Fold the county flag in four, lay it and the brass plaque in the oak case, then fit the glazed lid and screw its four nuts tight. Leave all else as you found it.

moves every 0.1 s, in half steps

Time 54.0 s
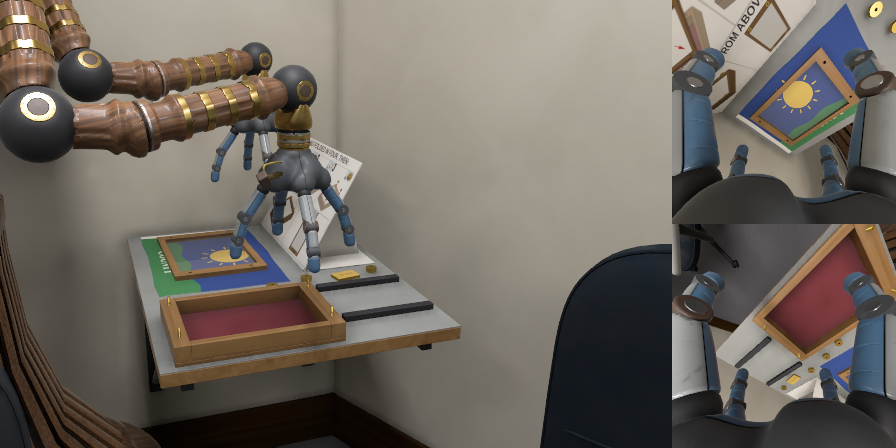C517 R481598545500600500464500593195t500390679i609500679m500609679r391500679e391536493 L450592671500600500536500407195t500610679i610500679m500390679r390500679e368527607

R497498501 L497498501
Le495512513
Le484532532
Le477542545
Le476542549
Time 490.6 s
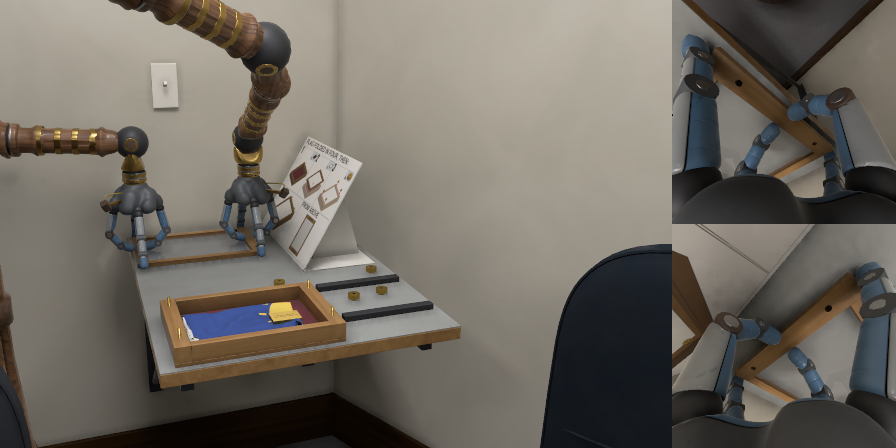C517 R441643693500600500406500465023t500480664i622500674m500522664r377500673e461512609 L372643667500600500406500465022t500520664i626500673m500478664r378500674e273559638

R496454499e510470505 L495456497
R493440496i494500503r507500503e517462501 L491440497e491484517
R493432485e527458492 L492432486500500500500e490486516
R501430470e536454481 L497432470e495490510
R513442446e548458465 L510446445e509500501
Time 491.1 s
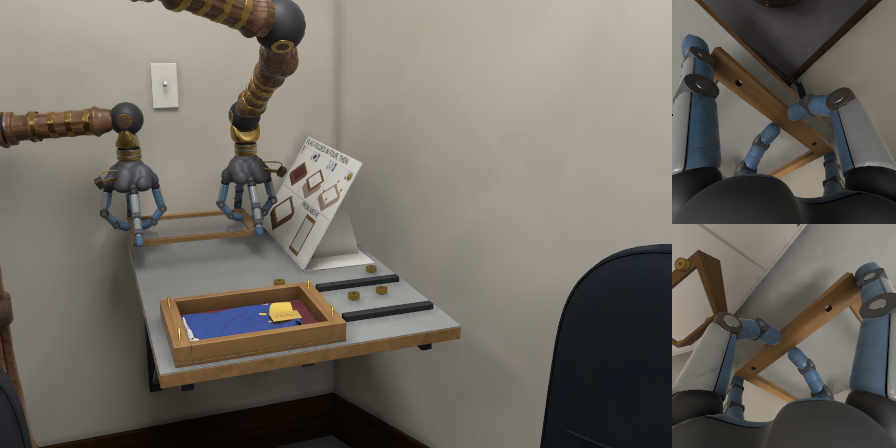C517 R441627689500600501406501465022t500480664i621500674m500522664r377500673e469500606 L371627663500600500406500465022t500520664i626500673m500478664r378500674e269557640

R530464420e556466445 L527468418e524508491
R541484402e559476432 L539486402e537516483
R544492399e555480427 L542494399e540516480
R544496397e551482426 L541496400e542516479
R542494397e546480423 L539496400e544514478
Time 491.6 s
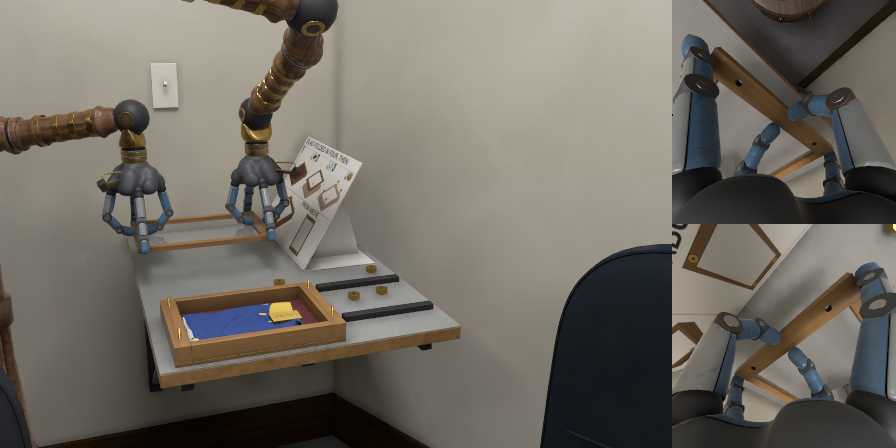C517 R452624663500600501406501465022t500480664i621500674m500522664r377500673e485492587 L382624637500600500406500465022t500520664i626500673m500478664r378500674e277561635

R542494397e543480422 L539494400e547512477
R542494397e539480421 L540494398e551512476
R542494397e536486414 L540494398e553510475
R542494397e534508393 L540496398e555508475
R542494399e528510391 L541496400e555506475
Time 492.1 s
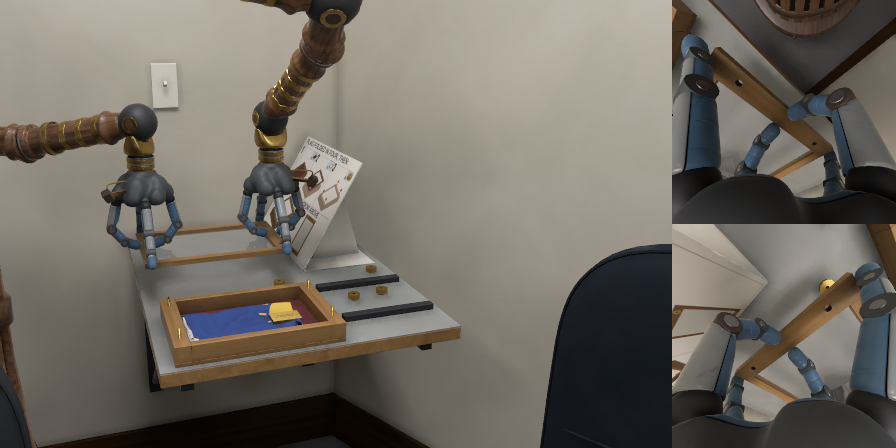C517 R463623636500600501406500465022t500480664i621500674m500522664r377500673e496488562 L394623609499600500406499465022t500520664i626500673m500478664r378500674e291565628

R541494402e521494404 L539494402e557504474
R534494414e515484424 L533494417e549500477
R526496434e508494437 L523496437e538498482
R515496460e504506453 L513498460e524498491
R505498482
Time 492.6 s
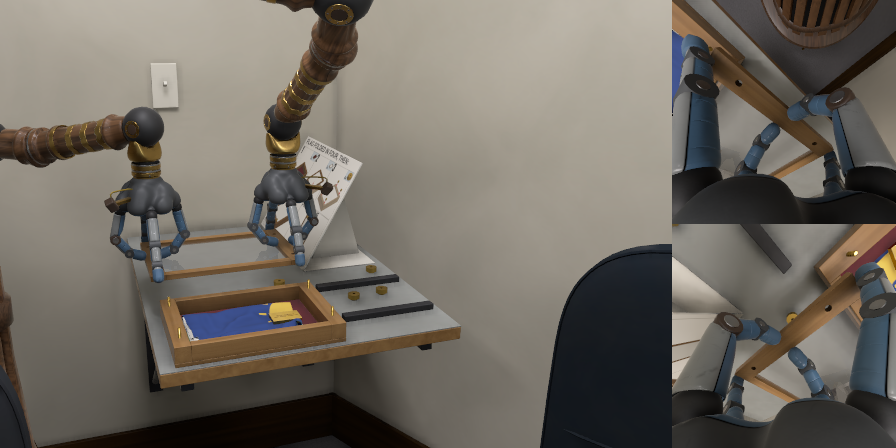C517 R470622618500600501406500465022t500480664i621500674m500522664r377500673e499486542 L401622592499600500406499465022t500520664i626500673m500478664r378500674e302565622

hold
hold
hold
R512496471 L510498470
R526496440e502506430 L524498441t500485487m500523483
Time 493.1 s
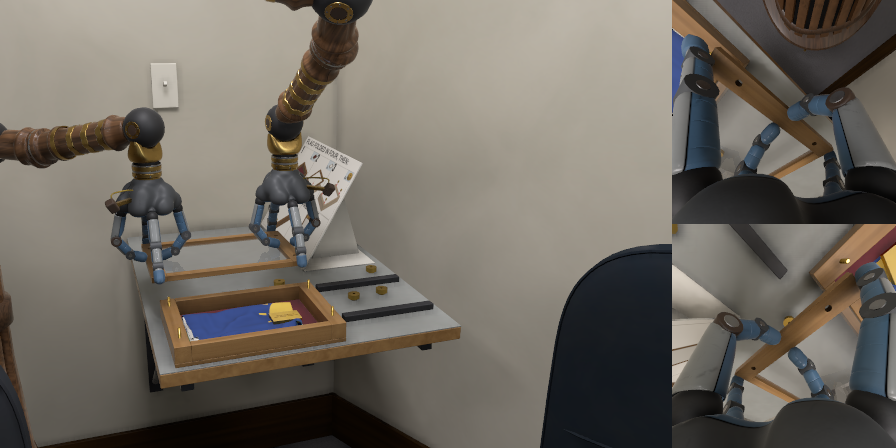C517 R472622614500600500406500465022t500481664i621500674m500523664r377500673e500486539 L403622588500600499406500465022t500520664i626500673m500478664r378500674e303565621

R537498416e498516396 L535498416
R544500403 L542498404
R545498401 L543498401
R545498401 L543500401
R544498403 L542498404e574478463
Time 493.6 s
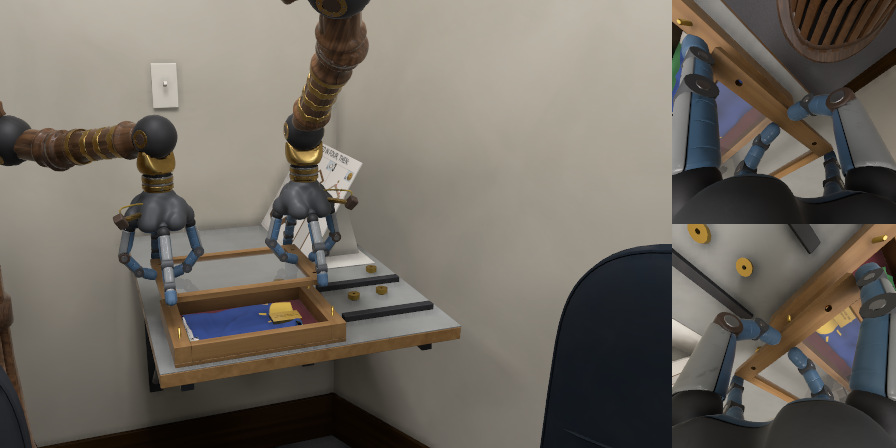C517 R484623588500600501406500465022t500481664i621500674m500522664r377500673e498484513 L415623563499600500406499465022t500520664i626500673m500478664r378500674e321563612

R544498403 L542498404e574474463
R540500411 L538500411
R532504426 L532506426
R520518454 L517520453
R507528481 L505528482
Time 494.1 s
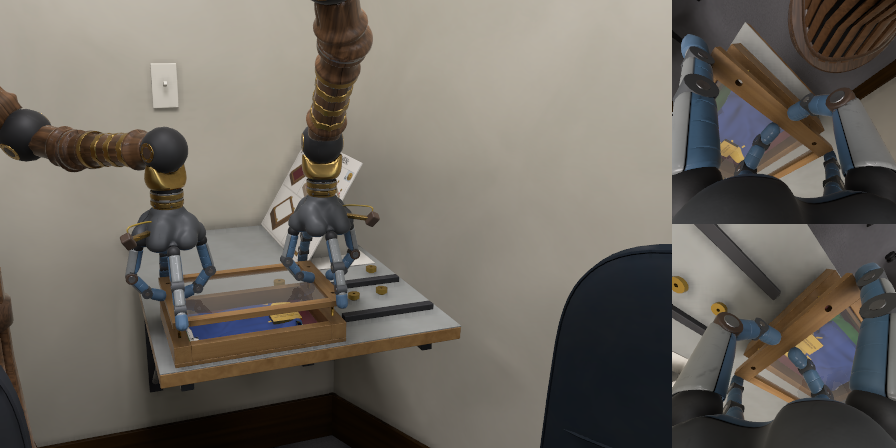C517 R493626570499600501406500465022t500481664i621500674m500522664r377500673e494479497 L423626544499600500406499465022t500520664i626500673m500478664r379500674e336558602

R499520498 L499520496
R498504501
hold
hold
R499498498 L498500499
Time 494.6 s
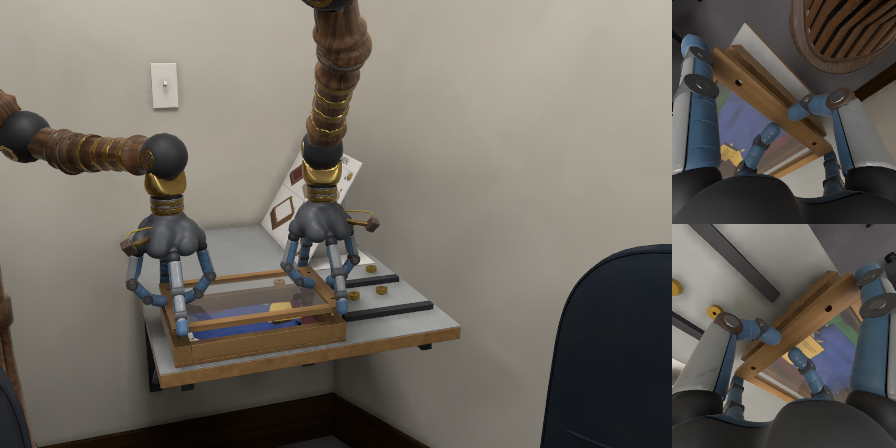C517 R493628570500600500406500465022t500480664i621500674m500522664r377500673e494481498 L423628544500600500406500465022t500520664i626500673m500478664r378500674e335559601

R499502498 L498504499
R498506501 L498506499
R498506501 L498508499
R498506501 L496508501
R498506499 L496508499
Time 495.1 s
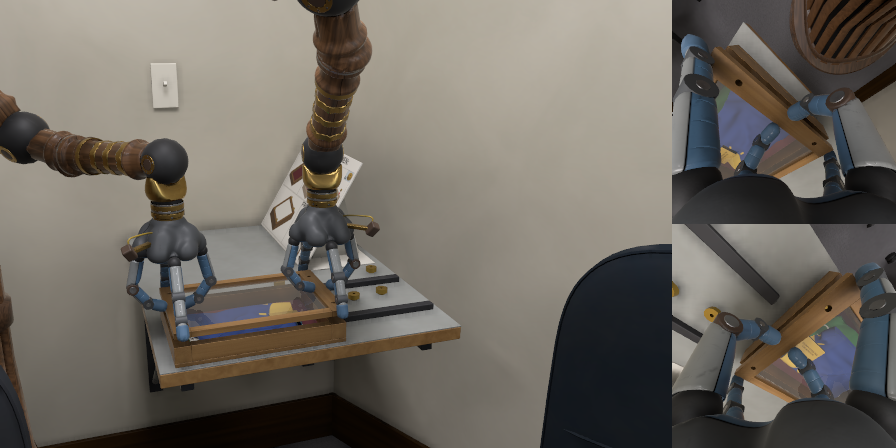C517 R493630570500600500406500465022t500480664i621500674m500522664r377500673e494483498 L423630544500600500406500465022t500520664i626500673m500478664r378500674e335559600

R498506499 L496508499
R498508501 L498508499
R498508501 L498508499
R498506501t500516487 L498508499
R498506499 L496508499m499522484
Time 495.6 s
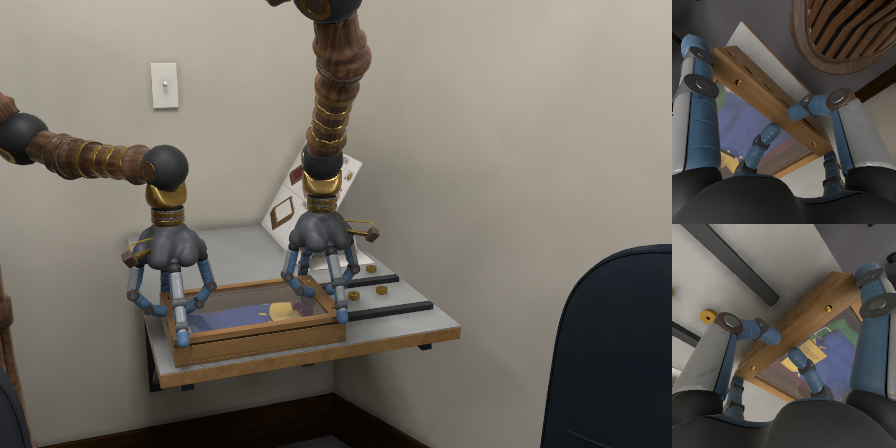C517 R493633570500600500406500465022t500481664i621500674m500522664r377500673e494486499 L423633544500600500406500465022t500520664i626500673m500478664r378500674e335560600

R498506499 L496508499
R498506499 L496508499
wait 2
L498498499500500500500
hold
R498502499
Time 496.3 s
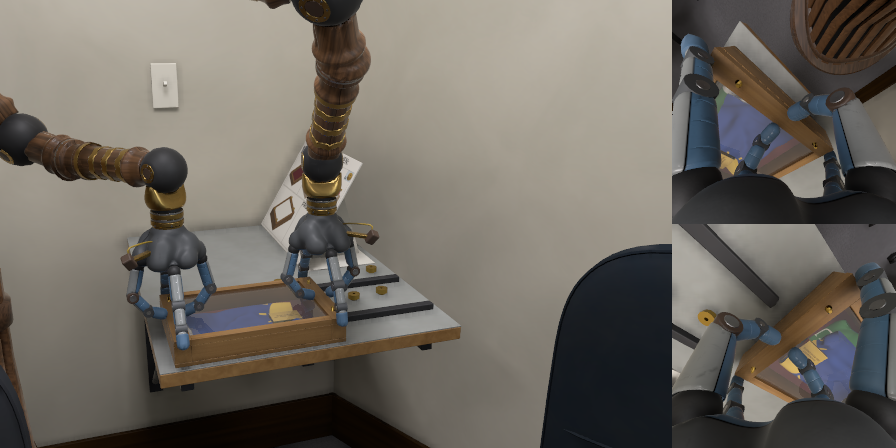C517 R493634570500600500406500465022t500481664i621500674m500523664r377500673e494487499 L423634544500600500406500465022t500520664i626500673m500478664r378500674e334560599

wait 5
Rt500515488m500478484r505500503 Lm499521485
Rt500507494i497500501m500489493r503500502 Lt500493494i501500499m500511493r503500501
Rt500499500i500500501m500499500r501500500 Lt500501500i501500500m500501500r500500501
Ri500500501m500501500r501500500 Lm500499500r500500501
Rt500498500i499500500m500502500r501500500 Lt500502500i501500499m500498500r501500500
Rt500497500i501500499m500503500 Lt500503500m500497500r499500499
Rt500496500m500504500 Lt500504500i502500499m500496500
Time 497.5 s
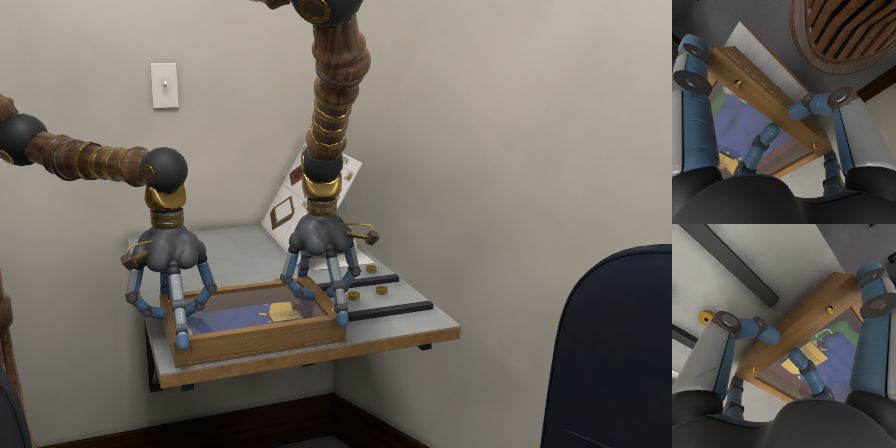C517 R493634570500600500406500465026t500479664i623500674m500524664r376500673e494487499 L423634544500600500406500465026t500522664i626500673m500477664r378500674e334560599

R498500499t500491500i507500496m500510500r490500494 Lt500508499i510500494m500492499r490500494
Rt500492499i516500490m500507499 Li513500490m500494499r484500489
Rt500495499i516500489m500503499r481500487 Li508500494m500496499r484500489
Ri514500489r485500490 Lt500501500i505500496r487500490
R498490499i508500493 L498494499i512500490r491500493
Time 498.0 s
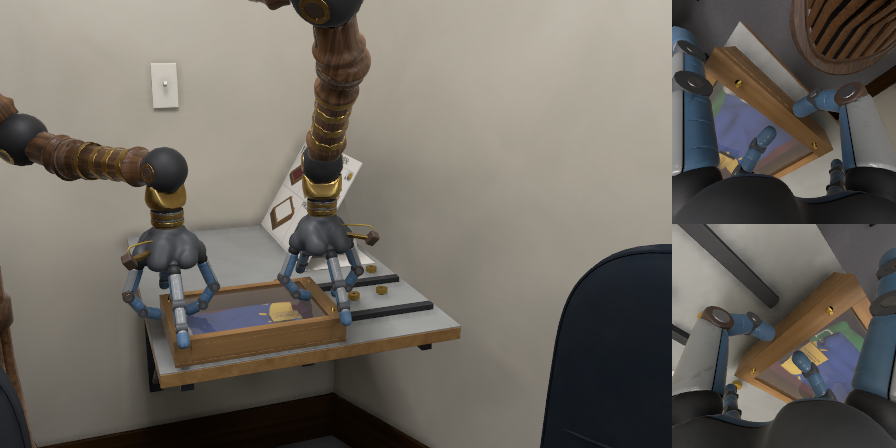C517 R493635570500600501406500465041t500470663i639500663m500531663r359500662e494487499 L423634544500600500406500465040t500530663i634500667m500470663r360500662e334560599

R498480499i506500495r495500496 L498486501
R498464499 L498468501
R498448499 L498450499i505500496
R498440499 L498442499i504500496r499500499
R498442499 L498444499i502500498
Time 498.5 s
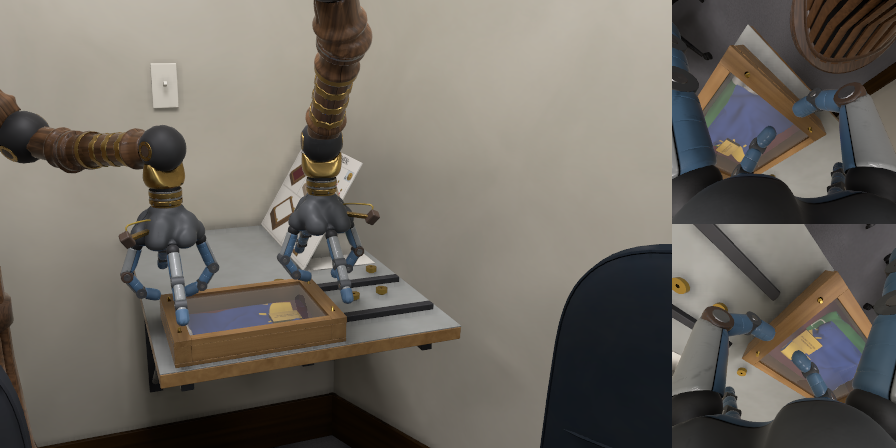C517 R493623570500600501406501465041t500470663i645500658m500530663r354500658e494478497 L423623544500600500406500465040t500530663i645500658m500470663r355500658e335559601

R498458499 L498458499
R498480499
hold
hold
L498498499
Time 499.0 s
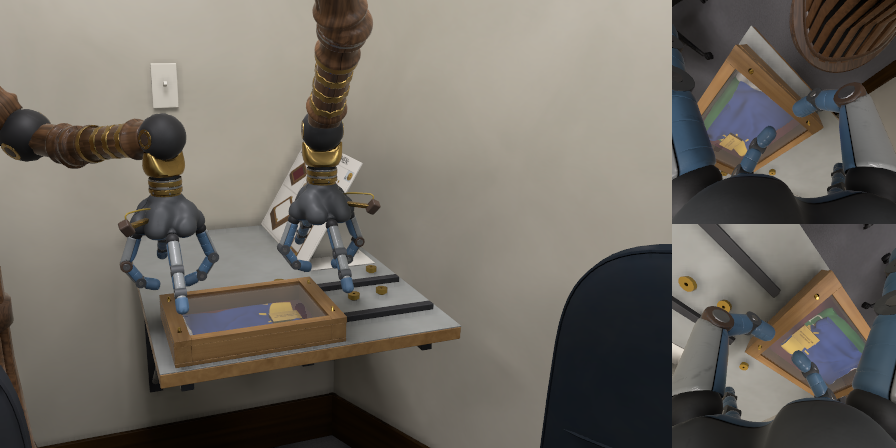C517 R493619570500600501406500465041t500470663i645500658m500530663r354500658e494474496 L423619544500600500406500465040t500530663i646500658m500470663r354500657e336558601

Ri501500500
hold
hold
R498500499
hold
hold
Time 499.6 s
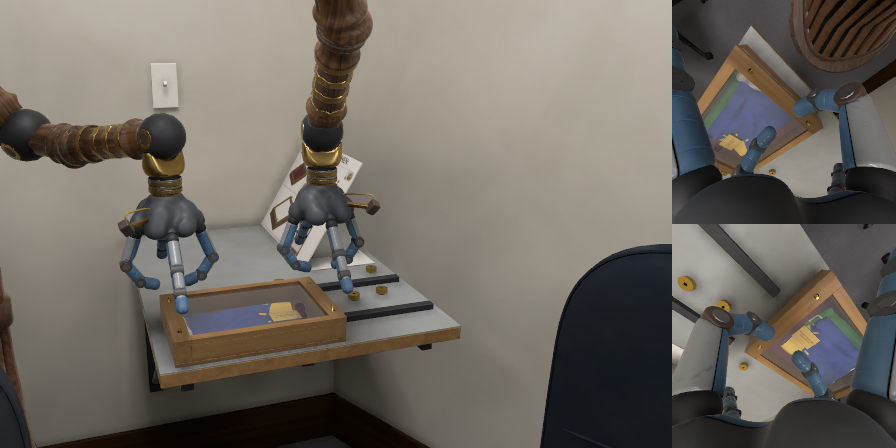C517 R493619570500600501406500465041t500470663i645500658m500530663r354500658e494474496 L423619544500600500406500465040t500530663i646500658m500470663r354500657e336558601

hold
Lt500504504i498500502m500496503r502500502
Lt500522514i489500509m500481512r511500509
Lt500548519i476500516m500455518r524500516
Lt500568512i469500518m500436513r531500518
Lt500557502i474500513m500440504r526500513
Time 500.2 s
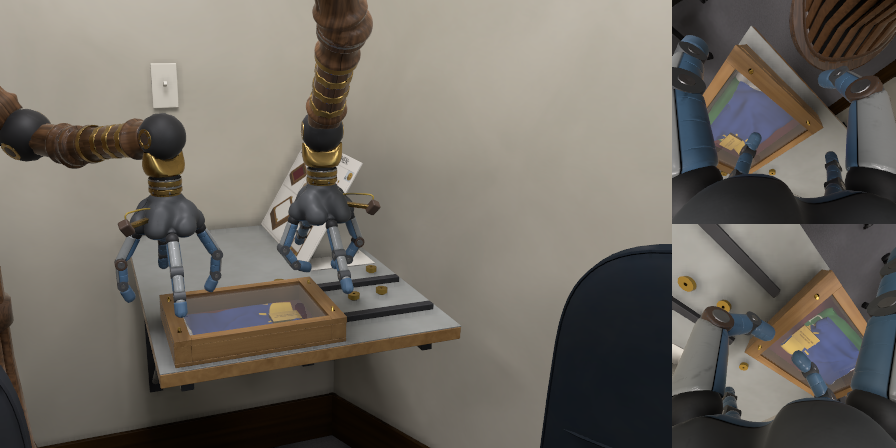C517 R493619570500600501406500465041t500470663i645500658m500530663r354500658e494474496 L423619544500600500406500465149t500588683i620500675m500419682r380500674e336558601

hold
Lt500513497m500481497r507500503
hold
hold
hold
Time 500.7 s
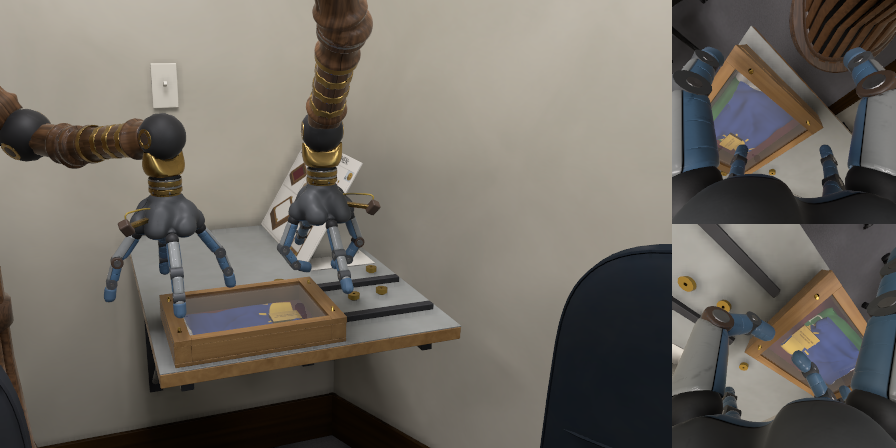C517 R493619570500600501406500465041t500470663i645500658m500530663r354500658e494474496 L423619544500600500406500465195t500610679i610500679m500390679r390500679e336558601

hold
Rt500496504i499500501m500504504r502500502
Rt500478514i490500508m500518512r511500509
Rt500452519i479500514m500545518r524500516
Rt500432512i469500518m500564514r531500518
Rt500444502i474500513m500560504r526500513
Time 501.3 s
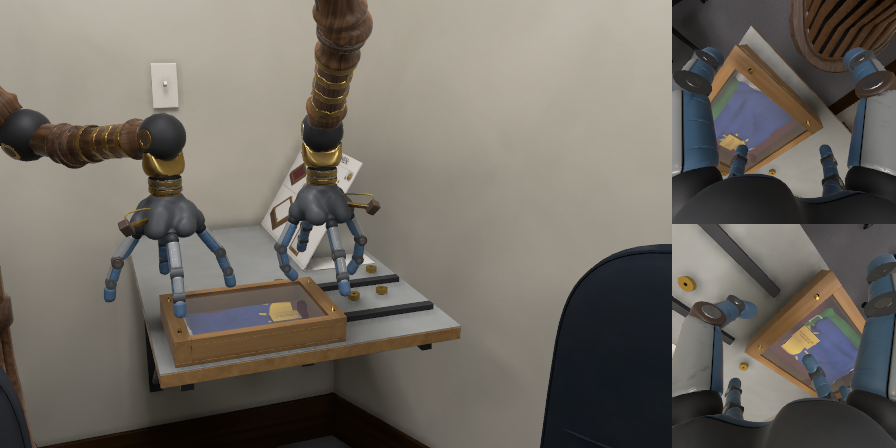C517 R493619570500600501406500465126t500424683i626500672m500570682r375500672e494474496 L423619544500600500406500465195t500610679i610500679m500390679r390500679e336558601

Rt500466496
Rm500518497
Rm500507498
Rt500498499
hold
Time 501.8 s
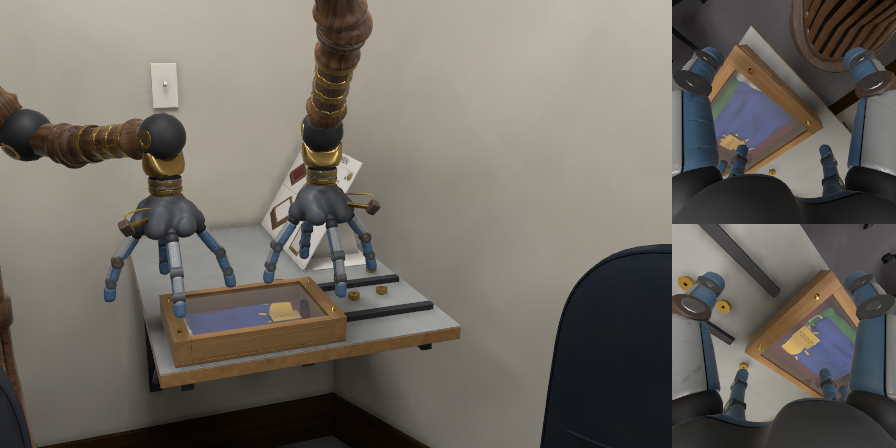C517 R493619570500600501406500465195t500390679i611500679m500609679r390500679e494474496 L423619544500600500406500465195t500610679i610500679m500390679r390500679e336558601

Rt500501500i499500500m500499500r501500500 Lt500499500i499500500m500501500r501500500
R491492511500494500500t500510500i493500500m500494500r507500500 L496496520500490500500t500493500i493500500m500507500r506500500
R485484532500484500500t500514500i488500500m500488500r512500500 L494492550500472500500t500488500i488500500m500512500r512500500e484504517
R482480543500478500500t500512500i488500500m500488500r512500500 L492488578500454500500t500489500i488500500m500511500r512500500e473508523
R481482541500478500500t500508500i488500500m500489500r511500500 L491484595500442500500t500491500i488500500m500511500r511500500e467512523
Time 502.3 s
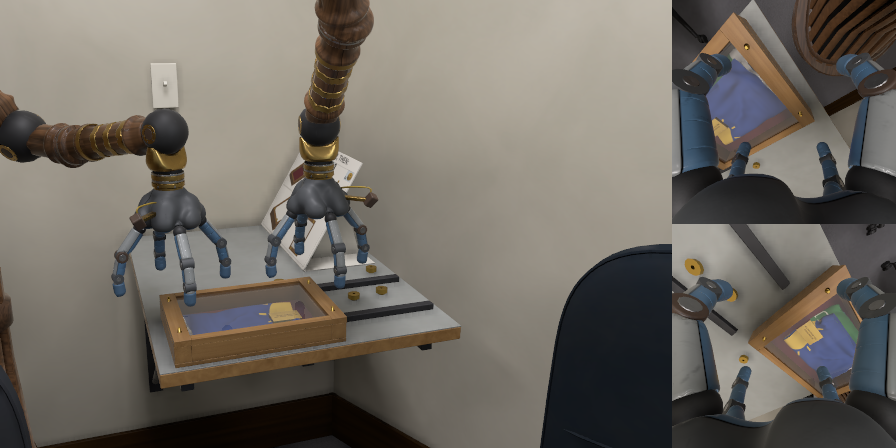C517 R491617575500600501410500456176t500403679i599500679m500598679r401500679e496473501 L423618554500600500415500447178t500599679i599500679m500401679r402500679e331560605

R485488527500486500500t500505500i488500500m500489500r512500500 L489486589500446500500t500494500i488500500m500511500r511500500
R493494511t500504500i488500500m500488500r512500500 L492488571501456502500t500495500i488500500m500511500r511500500
R498496499t500505500i488500500m500488500r512500500 L494492542502472501500t500495500i488500500m500511500r511500500
R499498496500500500500t500507500i488500500m500488500r512500500 L498496515t500493500i488500500m500511500r511500500
Rt500508500i488500500m500488500r512500500 Lt500492500i488500500m500511500r511500500
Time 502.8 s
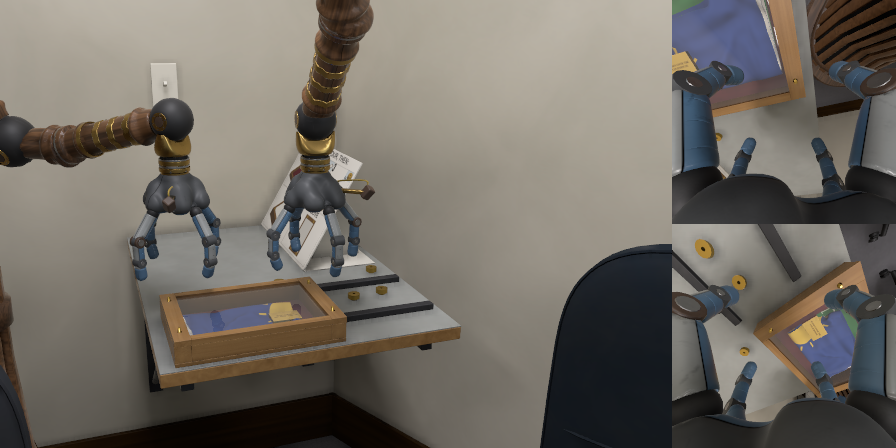C517 R489615579500600500413500450151t500411679i582500679m500582679r418500679e497472505 L421615570500600499438500422153t500589679i581500679m500417679r417500679e325562607

Rt500509500i488500500m500488500r512500500 Lt500491500i488500500m500511500r511500500
Rt500509500i488500500m500488500r512500500 L496500499500500500500t500491500i488500500m500511500r512500500
Rt500509500i488500500m500488500r512500500 Lt500491500i488500500m500511500r512500500
Rt500509500i488500500m500488500r512500500 L498498499t500491500i488500500m500512500r512500500
Rt500509500i488500500m500488500r512500500 Lt500491500i488500500m500512500r512500500
